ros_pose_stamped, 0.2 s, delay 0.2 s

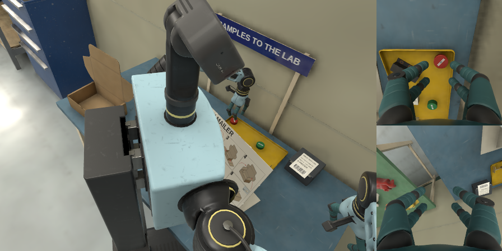R 423 -249 364, 28 0 -96, 0 100 0, 50, tips 19 -33 131, 19 33 131, -19 33 131, -19 -33 131. L 470 445 77, 0 0 -100, 87 49 0, 39, tips 19 27 131, 19 -27 131, -19 -27 131, -19 27 131. Base. Camera -48 -359 956, 21 64 -73, 97 -25 6
right_pose: {position: {x: 0.4227, y: -0.2491, z: 0.3636}, orientation: {x: -0.002, y: 0.990, z: -0.002, w: 0.141}}
right_gripper: {position: 0.0499}
right_thumb: {thumb_x: 0.0186, thumb_y: -0.0331, thumb_z: 0.1314}
right_index: {index_x: 0.0186, index_y: 0.0330, index_z: 0.1309}
right_middle: {middle_x: -0.0186, middle_y: 0.0329, middle_z: 0.1313}
right_ring: {ring_x: -0.0186, ring_y: -0.0331, ring_z: 0.1308}
left_pose: {position: {x: 0.4702, y: 0.4454, z: 0.0767}, orientation: {x: 0.503, y: 0.864, z: -0.002, w: 0.000}}
left_gripper: {position: 0.0387}
left_thumb: {thumb_x: 0.0187, thumb_y: 0.0275, thumb_z: 0.1313}
left_index: {index_x: 0.0186, index_y: -0.0274, index_z: 0.1310}
left_middle: {middle_x: -0.0186, middle_y: -0.0274, middle_z: 0.1312}
left_ring: {ring_x: -0.0186, ring_y: 0.0273, ring_z: 0.1311}
base: {forward: 0.0000, left: 0.0000, turn_left: 0.000}

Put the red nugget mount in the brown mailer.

right_pose: {position: {x: 0.4230, y: -0.2491, z: 0.3634}, orientation: {x: -0.002, y: 0.990, z: -0.002, w: 0.140}}
right_gripper: {position: 0.0502}
right_thumb: {thumb_x: 0.0186, thumb_y: -0.0332, thumb_z: 0.1315}
right_index: {index_x: 0.0186, index_y: 0.0334, index_z: 0.1308}
right_middle: {middle_x: -0.0186, middle_y: 0.0330, middle_z: 0.1312}
right_ring: {ring_x: -0.0186, ring_y: -0.0328, ring_z: 0.1307}
left_pose: {position: {x: 0.4692, y: 0.4486, z: 0.0344}, orientation: {x: 0.503, y: 0.864, z: -0.002, w: 0.000}}
left_gripper: {position: 0.0381}
left_thumb: {thumb_x: 0.0187, thumb_y: 0.0266, thumb_z: 0.1313}
left_index: {index_x: 0.0186, index_y: -0.0276, index_z: 0.1311}
left_middle: {middle_x: -0.0186, middle_y: -0.0264, middle_z: 0.1312}
left_ring: {ring_x: -0.0186, ring_y: 0.0263, ring_z: 0.1311}
